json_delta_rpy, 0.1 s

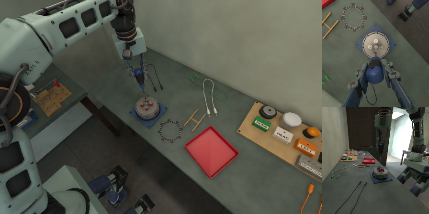R 556 133 251, -1 -1 -100, -88 48 0, 31. Base. Camera 316 -253 689, 35 41 -84, 66 -75 -9

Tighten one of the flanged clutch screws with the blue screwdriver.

{"arm": {"position": {"x": 0.0, "y": 0.7, "z": 1.0}, "rotation": {"roll": -0.4, "pitch": 0.0, "yaw": 10.2}, "grip": 0.16}}
